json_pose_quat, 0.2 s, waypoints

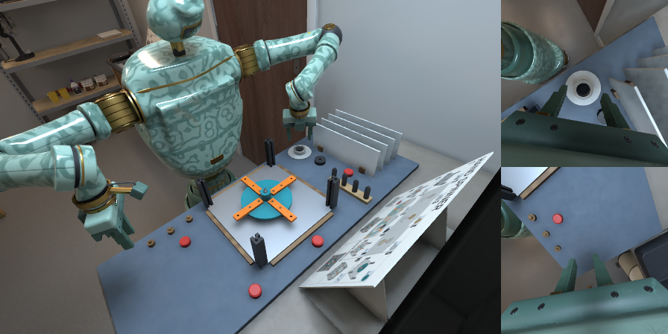R 422 -373 999, 0 0 -100, 94 -35 0, 30. L 334 270 893, -15 15 -98, 71 71 -1, 62. Base. Camera 893 -313 1452, -65 40 -65, 62 78 -13
{"right": {"position": [0.422, -0.373, 0.999], "rotation": [0.002, -0.821, -0.571, -0.001], "gripper": 0.030}, "left": {"position": [0.334, 0.270, 0.893], "rotation": [0.100, -0.382, -0.918, -0.039], "gripper": 0.062}, "base": [0.000, 0.000, 0.000]}

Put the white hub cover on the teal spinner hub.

{"left": {"position": [0.334, 0.270, 0.870], "rotation": [0.097, -0.382, -0.918, -0.038]}}
